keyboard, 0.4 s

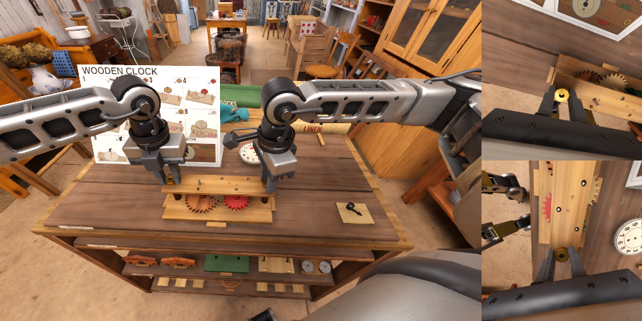R 65 351 277, 0 100 0, -29 0 96, 25. L -173 350 287, 0 100 0, 100 0 4, 25. Base. Head -23 45. Camera 465, 0 71 71, 100 0 0

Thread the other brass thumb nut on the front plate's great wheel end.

R> x9 L> e34 x25
